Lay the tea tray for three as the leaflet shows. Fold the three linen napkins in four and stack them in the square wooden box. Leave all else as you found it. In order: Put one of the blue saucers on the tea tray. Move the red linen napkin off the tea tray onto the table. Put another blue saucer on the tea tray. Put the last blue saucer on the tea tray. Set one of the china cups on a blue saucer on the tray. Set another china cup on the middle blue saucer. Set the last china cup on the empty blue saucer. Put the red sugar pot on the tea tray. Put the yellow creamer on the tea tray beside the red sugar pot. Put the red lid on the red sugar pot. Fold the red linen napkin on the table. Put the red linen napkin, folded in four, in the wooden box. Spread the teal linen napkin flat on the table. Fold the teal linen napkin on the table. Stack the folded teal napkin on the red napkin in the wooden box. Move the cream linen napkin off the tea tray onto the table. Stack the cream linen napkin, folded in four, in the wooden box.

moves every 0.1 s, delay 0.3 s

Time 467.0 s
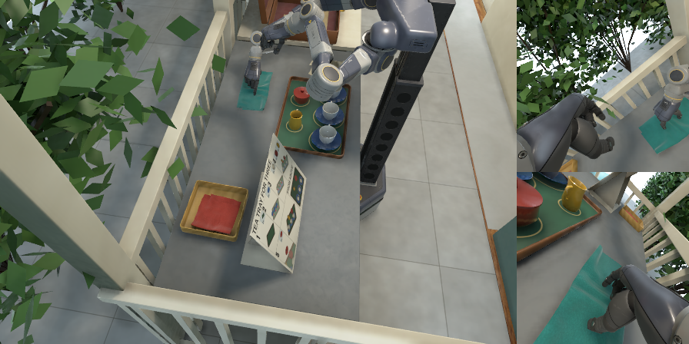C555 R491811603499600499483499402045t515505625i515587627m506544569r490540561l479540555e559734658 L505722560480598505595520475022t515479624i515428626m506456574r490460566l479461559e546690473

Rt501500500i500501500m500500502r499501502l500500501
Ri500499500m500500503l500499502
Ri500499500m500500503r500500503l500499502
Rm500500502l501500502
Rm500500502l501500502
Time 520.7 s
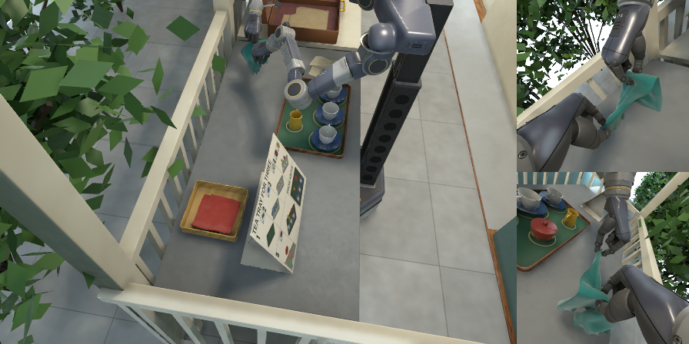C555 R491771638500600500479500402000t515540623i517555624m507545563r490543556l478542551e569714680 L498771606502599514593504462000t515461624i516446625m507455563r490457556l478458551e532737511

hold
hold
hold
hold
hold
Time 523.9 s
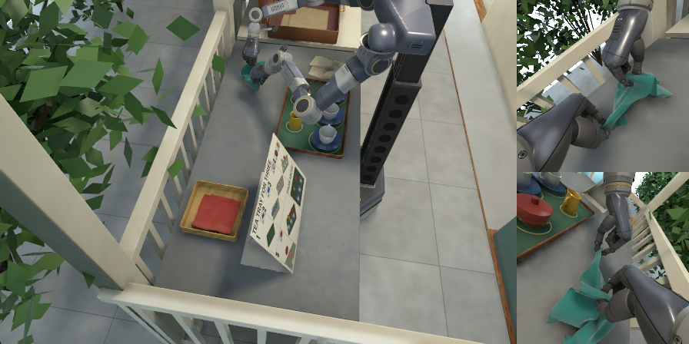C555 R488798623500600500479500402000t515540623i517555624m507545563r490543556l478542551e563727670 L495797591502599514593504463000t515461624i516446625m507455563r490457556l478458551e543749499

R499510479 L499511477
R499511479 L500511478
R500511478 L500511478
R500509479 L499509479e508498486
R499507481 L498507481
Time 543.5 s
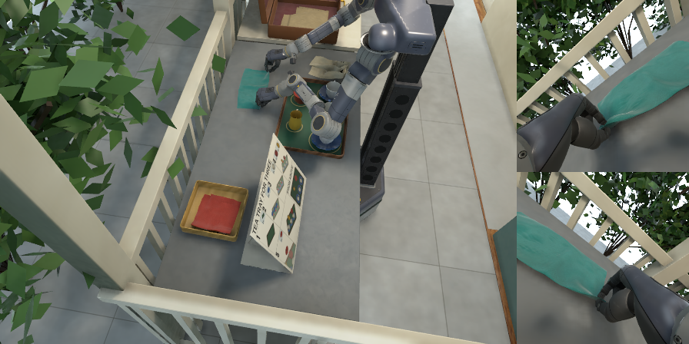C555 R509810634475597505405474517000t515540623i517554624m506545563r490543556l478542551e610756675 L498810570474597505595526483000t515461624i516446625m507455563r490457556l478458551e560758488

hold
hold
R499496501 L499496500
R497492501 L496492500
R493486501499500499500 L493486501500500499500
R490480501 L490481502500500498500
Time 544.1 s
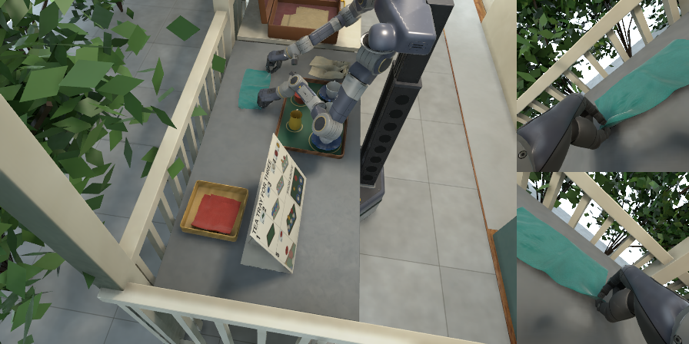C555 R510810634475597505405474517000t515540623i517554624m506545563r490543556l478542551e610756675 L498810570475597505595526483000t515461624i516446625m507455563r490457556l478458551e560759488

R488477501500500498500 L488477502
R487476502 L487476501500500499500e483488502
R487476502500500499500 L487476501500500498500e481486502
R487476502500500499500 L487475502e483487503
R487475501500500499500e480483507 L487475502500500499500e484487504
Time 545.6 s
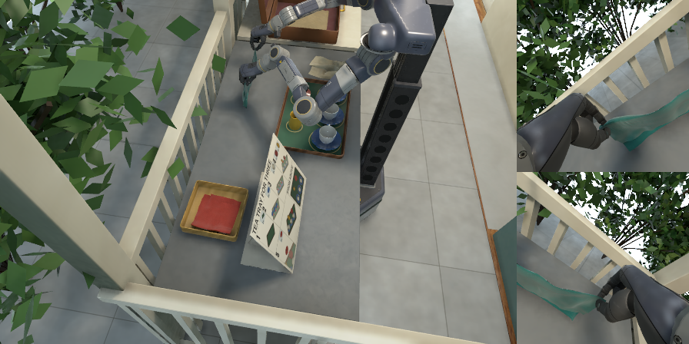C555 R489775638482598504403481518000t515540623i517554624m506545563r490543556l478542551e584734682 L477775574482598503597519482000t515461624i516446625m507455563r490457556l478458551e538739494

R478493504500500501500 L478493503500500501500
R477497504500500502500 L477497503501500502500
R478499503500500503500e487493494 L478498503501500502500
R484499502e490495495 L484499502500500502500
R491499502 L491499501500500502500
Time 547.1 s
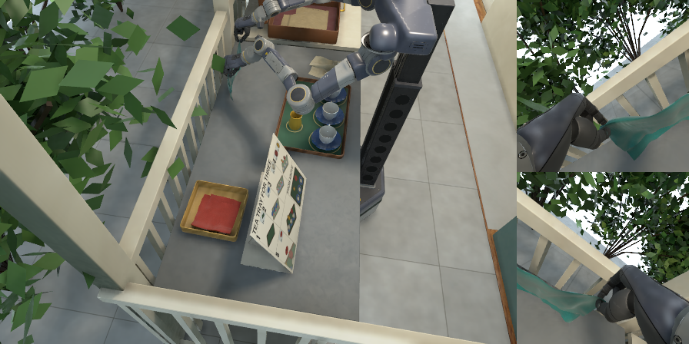C555 R471768641480598504404479518000t515540623i517554624m506545563r490543556l478542551e572728678 L460768578475597505596525485000t515461624i516446625m507455563r490457556l478458551e533735500

hold
hold
hold
hold
hold
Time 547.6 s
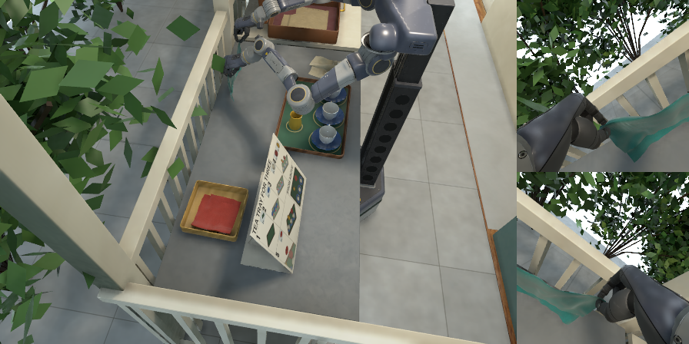C555 R471768641480598504404479518000t515540623i517554624m506545563r490543556l478542551e572728678 L460768578475597505596525485000t515461624i516446625m507455563r490457556l478458551e533735500

hold
R499502500 L495502499
R498505500 L495505499
R497510500 L494510499
R496514500 L493515500
R497516500 L493517500e497497504
R498516500 L494518499
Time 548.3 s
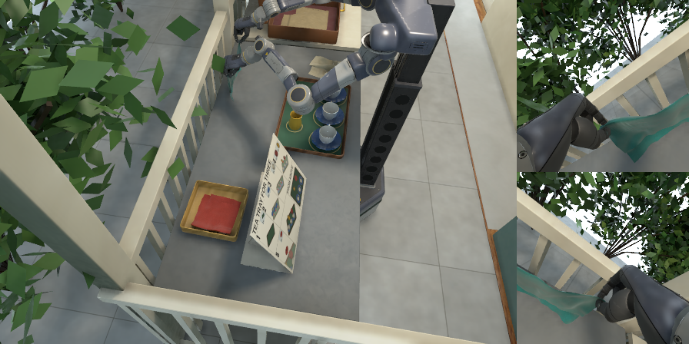C555 R470770641479598504404479518000t515540623i517554624m506545563r490543556l478542551e572729677 L460770578475597505596526485000t515461624i516446625m507455563r490457556l478458551e533735501

R502514500 L498517499
R506512499 L503515498
R510508499 L509510497
R515504497e508503504 L515505497
R518502496 L519502497
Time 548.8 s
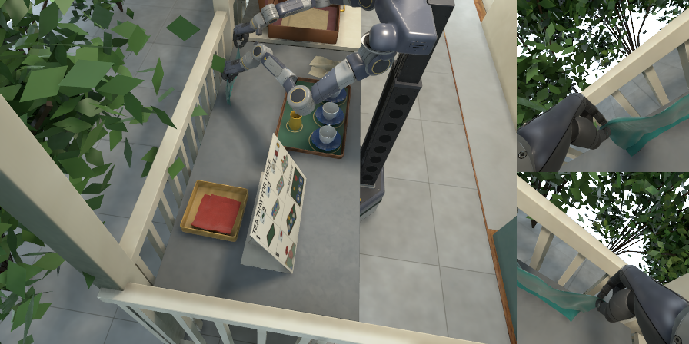C555 R470779641480598504404479518000t515540623i517554624m506545563r490543556l478542551e574734676 L459778578477597504596524484000t515461624i516446625m507455563r490457556l478458551e534738501

R518501497 L519501496
R518502497 L518502496
R517502497500500501500 L517503497e505504493
R515502497 L516502497500500500500e505503493
R514502497 L515501498500500501500e505505495
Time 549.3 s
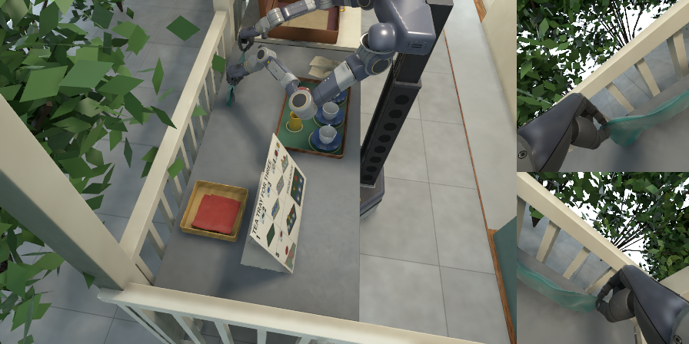C555 R477780640479598504404479518000t515540623i517554624m506545563r490543556l478542551e580737679 L466780576479598504596521483000t515461624i516446625m507455563r490457556l478458551e538741497

R512501498 L512501498e504504497
R508500499 L507500498
R504500499 L503500499
hold
hold
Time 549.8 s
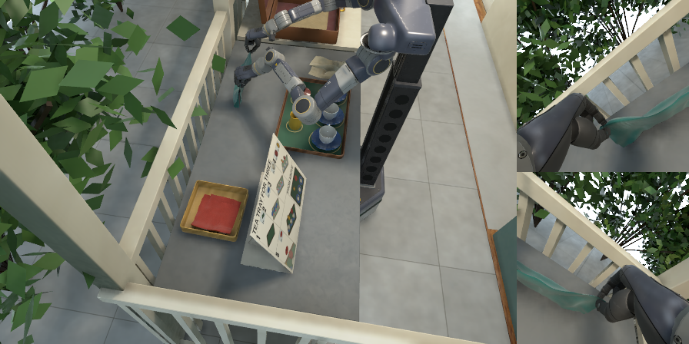C555 R485782638478598504404478518000t515540623i517554624m506545563r490543556l478542551e585740680 L474781575478597504596522483000t515461624i516446625m507455563r490457556l478458551e540743494

R501499500501500501500
hold
hold
hold
hold
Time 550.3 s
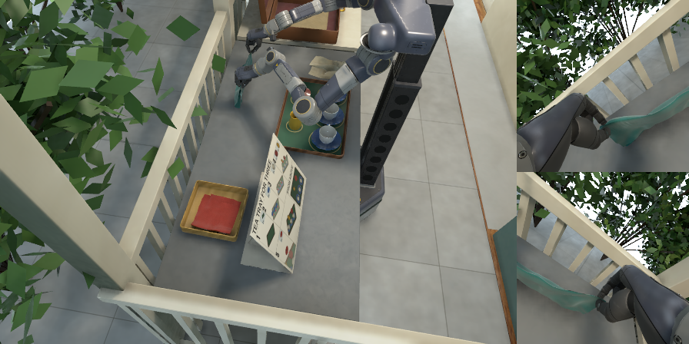C555 R485782638478597505404477518000t515540623i517554624m506545563r490543556l478542551e585740680 L474782575478598504596522483000t515461624i516446625m507455563r490457556l478458551e541743494

R501499499
R502498499
hold
hold
hold
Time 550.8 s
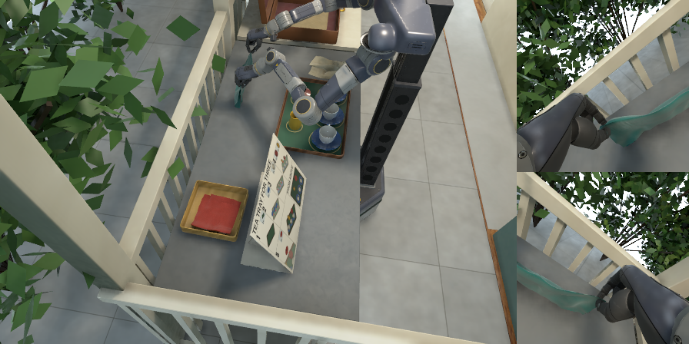C555 R485782638478597505404477518000t515540623i517554624m506545563r490543556l478542551e585740680 L474782575478598504596522483000t515461624i516446625m507455563r490457556l478458551e540743494

hold
hold
hold
hold
R502500499 L502497499
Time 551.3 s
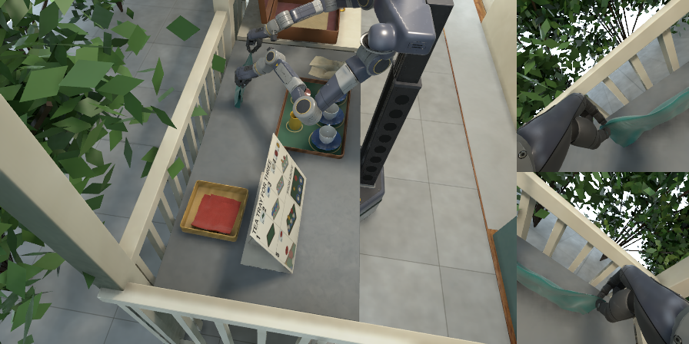C555 R485781638478597505404477518000t515540623i517554624m506545563r490543556l478542551e585740680 L474782575478598504596522483000t515461624i516446625m507455563r490457556l478458551e540743494

R503501499 L502494500
R504502499 L503490500
R505503498 L504488500
R507505497 L504488499
R508506497 L505490499
R508508498e505503500 L507494500
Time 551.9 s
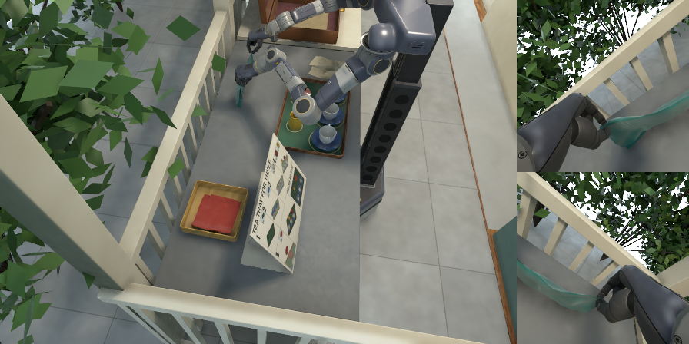C555 R486783638478597505404477518000t515540623i517554624m506545563r490543556l478542551e586741680 L475778575478598504596522482000t515461624i516446625m507455563r490457556l478458551e540743494

R509510498e506503501 L508499500
R510510498 L509503499
R511510497 L509504499
R511510497 L509504499
R510510497 L508504498
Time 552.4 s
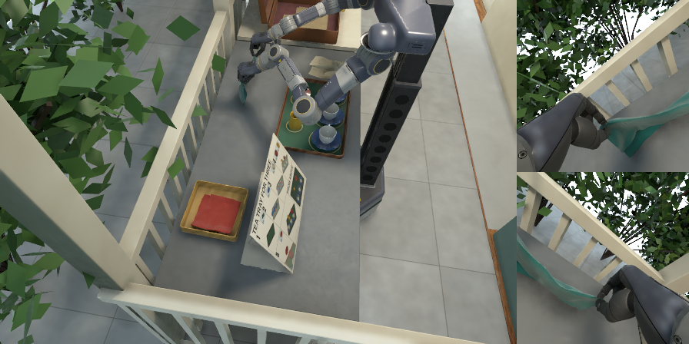C555 R491788637478597505404477518000t515540623i517554624m506545563r490543556l478542551e590744679 L478776575478598504596522483000t515461624i516446625m507455563r490457556l478458551e541743493

R507507498 L506503499
R505504499 L504502499e500499498
hold
hold
hold
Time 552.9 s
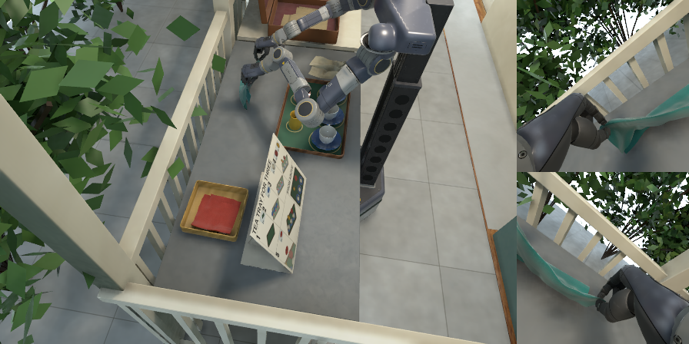C555 R495792636478597505404477518000t515540623i517554624m506545563r490543556l478542551e594747678 L481779574478598504596522482000t515461624i516446625m507455563r490457556l478458551e542744492

hold
hold
hold
hold
hold
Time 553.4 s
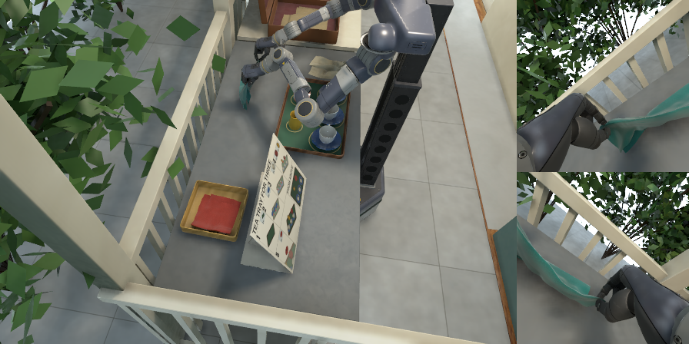C555 R495792636478597505404477518000t515540623i517554624m506545563r490543556l478542551e594747678 L481778574478598504596522482000t515461624i516446625m507455563r490457556l478458551e542744492

hold
L502499500
L502500500
R502501500 L502503499500500501500
R503502500 L503508498
R505503499500500501500 L505513498
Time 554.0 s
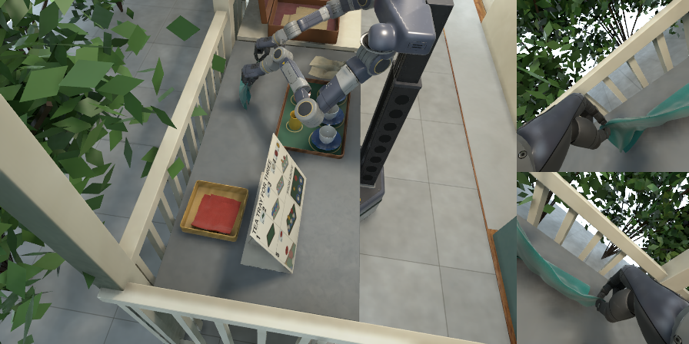C555 R495792636478597505404477518000t515540623i517554624m506545563r490543556l478542551e594747678 L481779574478598504596522483000t515461624i516446625m507455563r490457556l478458551e542744492

R506504499 L506517498500500501500
R506505500500500501500 L506518498
R507506500 L507519498501500501500e509508497
R508508500500500501500 L509518497e510508496
R509509499 L511518497500500501500e511509497
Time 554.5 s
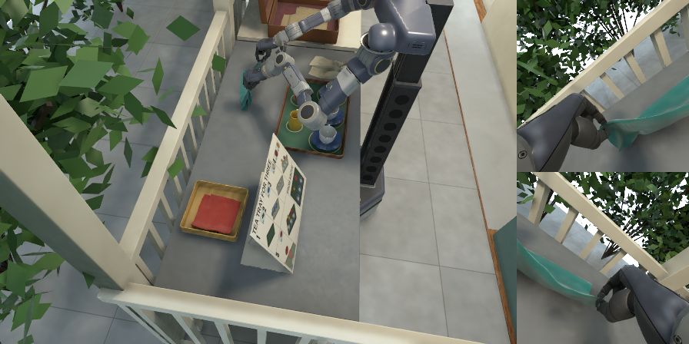C555 R497795636476597505405476518000t515540623i517554624m506545563r490543556l478542551e597749678 L484787573477597504596524483000t515461624i516446625m507455563r490457556l478458551e546749492

R509510498 L512517498e511509498
R509510499500500501500 L511517497500500501500e511509498
R510510499 L512517498e511508498
R510510498 L512517497e511508498
R510510498 L513516498e511508498
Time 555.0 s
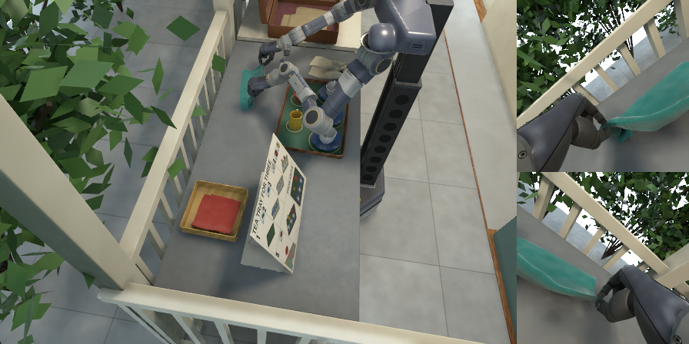C555 R501800635475597504405475518000t515540623i517554624m506545563r490543556l478542551e603753676 L488796572475597505595525483000t515461624i516446625m507455563r490457556l478458551e552754490

R512511498 L513516497e511508498
R513511498 L514515497e511507498
R513510498 L515514497e511506498
R513509498 L515512498e510505498
R513508498 L513509498e509504498
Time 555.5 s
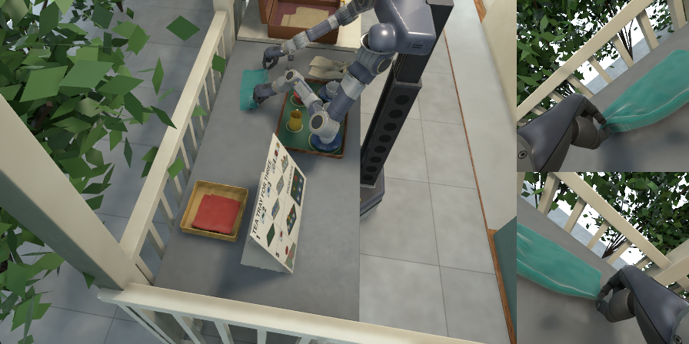C555 R507806634475597504405475518000t515540623i517554624m506545563r490543556l478542551e609756674 L495806571475597505595525483000t515461624i516446625m507455563r490457556l478458551e559758488

R510506498 L509506497e506502498
R506503499 L506503498e503501498
L503501499e501501499
hold
R501499500
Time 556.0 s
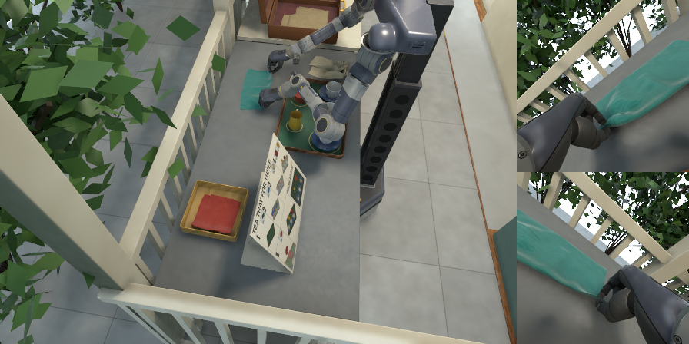C555 R512810634475597504405474518000t515540623i517554624m506545563r490543556l478542551e614757673 L501810570475597505595525483000t515461624i516446625m507455563r490457556l478458551e563760487

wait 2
L501500500500500501500t501492498
R501500500501500501500t501505499 Lt501493498i501507498l500500501
Rt500502500i500498499m500500502r500498504l501498502 L501500499t500497499i500503499m500500502r500502504l501501503
R501499500500500500500t500496501i499505501m500499508r500496506l501498506 Lt500504500i499496500m500501508r500504505l501503507
Rt500494501i499506501m500499510r500498509l501498507 Lt500506500i499494500m500501509r500502508l500502504
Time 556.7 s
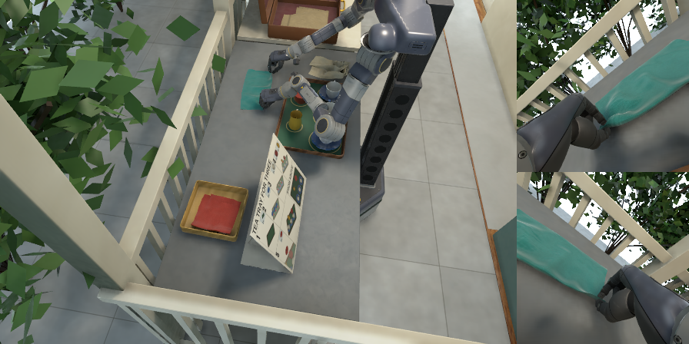C555 R512810634475597505405474518000t515540623i517554624m506545563r490543556l478542551e614757673 L501810570474597505595526483000t515461624i516446625m507455563r490457556l478458551e563760487

Rt500493501i499506501m500499507 Lt500506501i499493501r500501506
Rt500496501m500499503l500499503 Li499496501m499501504r500499504l500500502
Rt500496500i499504500m500500502r500500502 Lt500504500i499496500m499500502r500500502
R501500499i500503500 Lt500505500i500498500
Ll501500502
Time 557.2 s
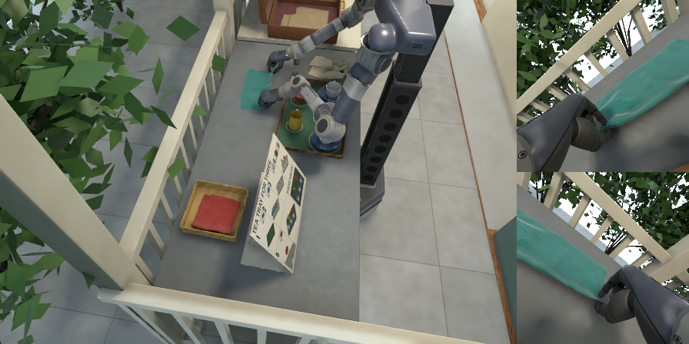C555 R512810634475597505405474517003t515534624i516560625m507543573r490540565l479540558e614757673 L501810570474597505595526483003t515466624i516440625m507456572r490460565l478460556e563760487

Lt500504500
Rt500498500i499503500 Lt500506501i499497500
R502499500 L502499500t500506501
R504498499t501497500 L504499499t500507501i499496500
R507498499 L508499498t500506501
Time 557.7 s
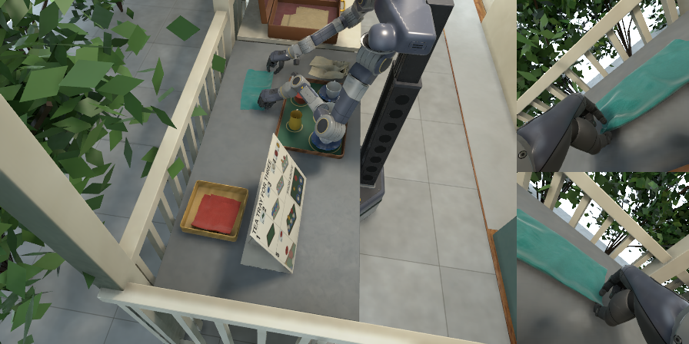C555 R512810634475597505405474517008t515530624i515563625m507544574r490540566l479539559e614757673 L501810570474597505595526483008t515469624i515437626m506456574r490460566l479461559e563760487

R510497498t500498500i500502500 L510498498t500506501
R512496498 L511497498t500505500
R512495498t500499500i500502500 L512495498t500504500i500498500
R511494498 L511493498t500499500
R509491498t500498500i500502500 L510491498500500499500t500498500i500497500
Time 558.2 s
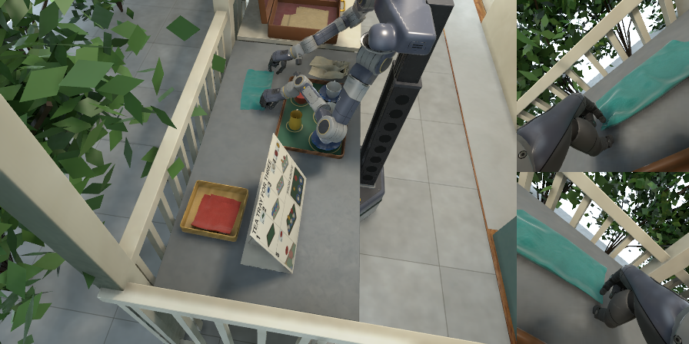C555 R516809633475597505405474518013t515527624i515566625m507544574r490540566l479539559e617757674 L505809569474597505595526483017t515477625i515434626m506456574r490460566l479461559e565760486

R507486498500500499500 L507487498t500497500
R505482499499500498500t500497500i500503500 L505482499500500498500t500500499i500497500e494495498
R503478500499500497500 L503478499499500497500t500501500
R502479499500500497500t500498500i500502500 L502479500499500497500i500498500
R501484499500499497500e490493507 L501484500500500498500t500501500
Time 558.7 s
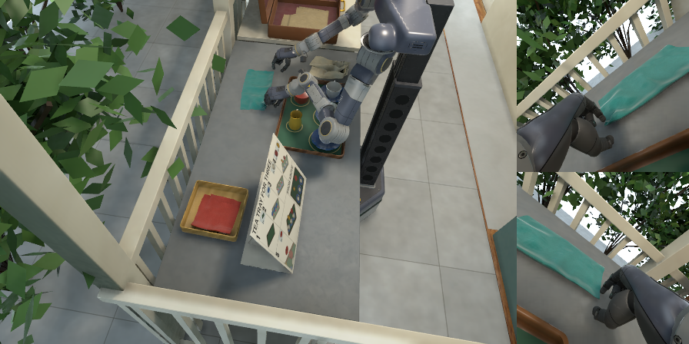C555 R521803632476597504405475518016t515525624i515569625m507544574r490540566l479539559e619754676 L509803568476597505595524483017t515476625i515431626m506456574r490460566l479461559e566759484

R501490499e493494506 L501490500500500499500
R501495499 L501495500
hold
hold
R499499498500498500500t500499500i500501500 L500497497500501500500
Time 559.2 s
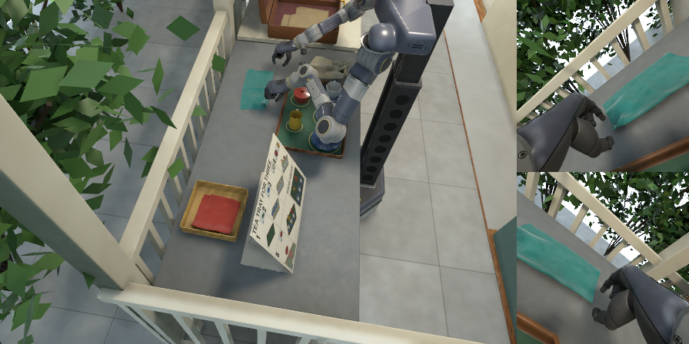C555 R521796632480598504404479517019t515523624i515571625m507544574r490540566l479539559e616751679 L510796568479598504596521483019t515477624i515429626m506456574r490460566l479461559e563758484

R497499496500495499500t500497500i500503500 L499495493500502500500
R494499494501491499500 L499491489500504500500
R490499492501487499500t501496500i500504500 L499487486500505499500
R489498489500485498500 L498485484500506499500
R488497488500484497500t500496500i500503500 L497484483500507499500
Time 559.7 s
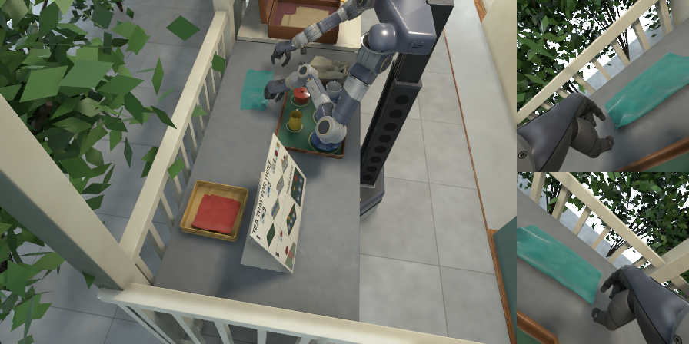C555 R519796630481598502402480507023t515521624i515573625m507544574r490540566l479539559e613749681 L509793565480598504595521478019t515477624i515429626m506456574r490460566l479461559e563756481

R488497489501483498500t500496500i500503500 L498483482500507499500
R488498489501483498500t500496500i500503500 L498483482500507500500e501476477
R488498489500483498500t500496500i500503500 L498484482500507500500
R488497489500483498500t500496500i500503500e466462506 L498484482500506499500
R488497489500483498500i500504500e463458502 L498483482500506499500
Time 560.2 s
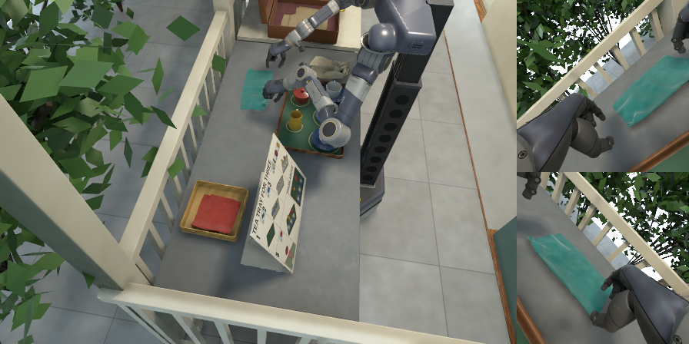C555 R512795625485599499403485479030t515516624i515578625m507544574r490540566l479539559e599736687 L507785556482598506593519467019t515477624i515429626m506456574r490460566l479461559e564746468

R488498488500483498500t500497500e462456497 L498483483500507500500
R489498488500484497500t500497500i500504500 L498484482500507500500
R489498489501484497500t500496500i500503500 L498484483500506499500
R491499491501486498500t500496500i500504500 L498486486500505499500
R491499494500489500500 L499489489500504500500
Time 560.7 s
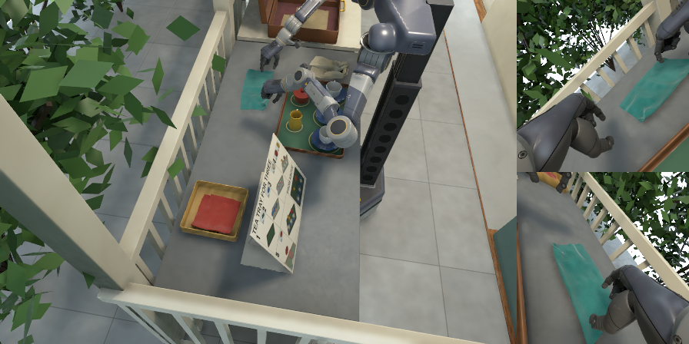C555 R505794618491599495415490449037t515511624i515583625m507544574r490540566l479539559e579713688 L506776547483598508588518456019t515477624i515429626m506456574r490460566l479461559e567731457

R492500495500490500500t500498500i500502500e491503494 L499491491500504500500
R494503492501487499500t500498500i500502500e504533503 L499490491500505499500
R494505491501484499500t500497500i500503500e507544503 L499489490499505499500
R493506492501483499500t500497500i500503500 L499489490499505500500
R493507491502483499500t500497500i500503500 L499489490500505500500
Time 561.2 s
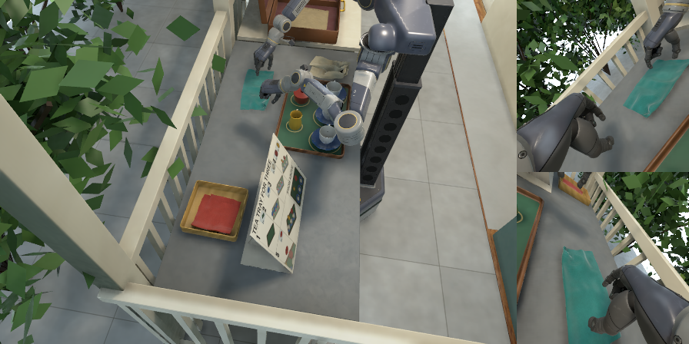C555 R500795614494600496429493429044t515507624i515587626m507544574r490540566l479539559e568704681 L504770540486599509584517448019t515477624i515429626m506456574r490460566l479461559e569718452

R493507490502483499500t500496500i500503500 L499490489500505499500
R493506491502483499500i500503500 L499490489499505499500
R493507492502483499500t500496500i500503500 L499489490499505499500
R492507492501484499500i500503500 L499489490500505499500
R493507492501485500500t500497500i500503500 L500490491500504499500
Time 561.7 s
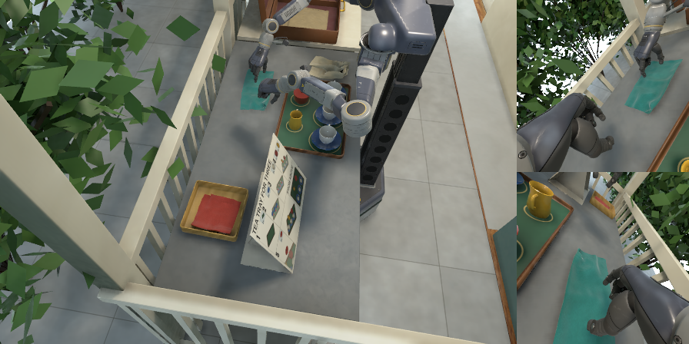C555 R495798609498600497456497411051t515502624i515592626m507544574r490540566l479539559e565721675 L503765535488599509578515440019t515477624i515429626m506456574r490460566l479461559e572703449

R495508493501487500500e484506478 L500491492500504500500
R497510495501491500500 L500493494
R498512498501495500500 L501496497500501500500e501495500
R500513500 L501498500
R501513500500499500500 L501499501
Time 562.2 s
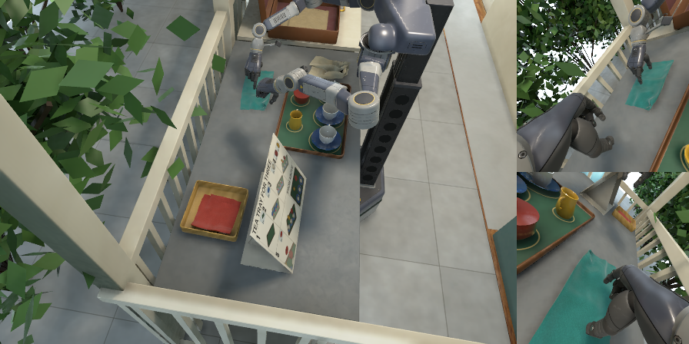C555 R491803605500600499480499402057t515498624i515596626m507544574r490540566l479539559e558726665 L502760530489599510574514434019t515477624i515429626m506456574r490460566l479461559e575695448

R501510501
R501506500
R501502500
hold
hold
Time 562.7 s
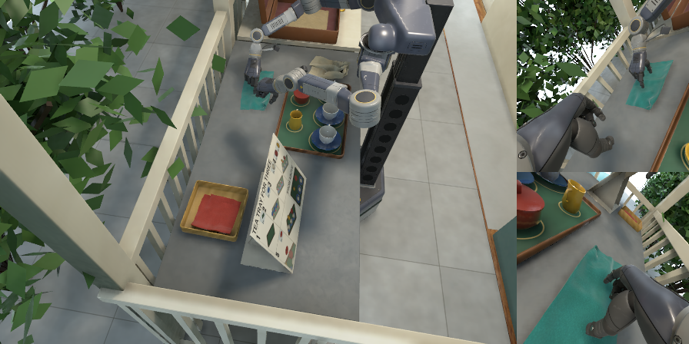C555 R491810605500600499482499402057t515498624i515596626m507544574r490540566l479539559e557730661 L502760530490599510574514434019t515477624i515429626m506456574r490460566l479461559e575694448

hold
hold
R501499501 L501499501
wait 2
R502501500
R502503499
R502503499
R502503498
hold
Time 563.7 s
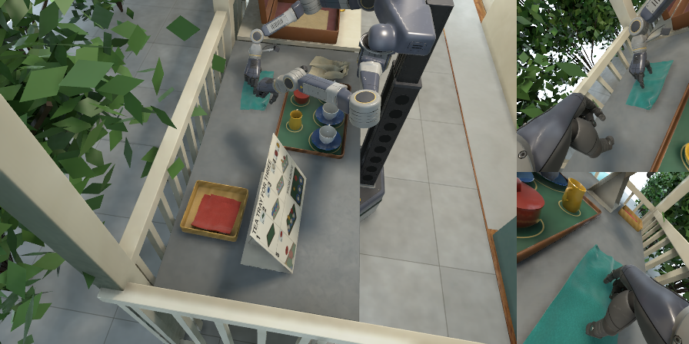C555 R491810605500600500482500402057t515498624i515596626m507544574r490540566l479539559e557730661 L502760530490599510574514434019t515477624i515429626m506456574r490460566l479461559e575694448

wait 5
R501500501
hold
R502500500
hold
hold
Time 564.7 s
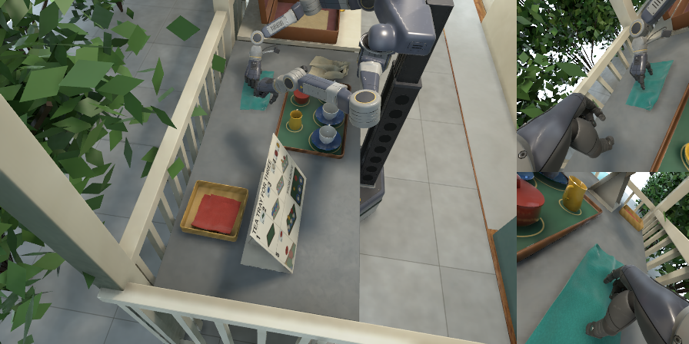C555 R491811604500600499482499402057t515498624i515596626m507544574r490540566l479539559e557731660 L502760530490599510574514434019t515477624i515429626m506456574r490460566l479461559e575694448

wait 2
Rt500499501
R501500501
hold
R501501501
Rt500504500i500495501m500500499r500500499
Rt500509501i500490501m500500497r500500497l501500498
Ri500490501
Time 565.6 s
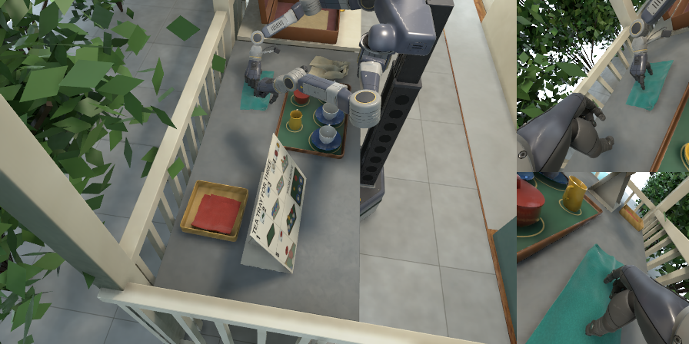C555 R491811604500600500482500402057t515498625i515596626m507544574r490540566l479539559e557731660 L502760530490599510574514434019t515477624i515429626m506456574r490460566l479461559e575694448

Rt500508501m500500497r500500497l501501497
Rt500505500m500500497r500500497
Rm500500497r500500497l501500498
R501502499t501505500i501497500m500500497r500500497l500500498
Rt501506500i501496500m500500497r500500497l500500498
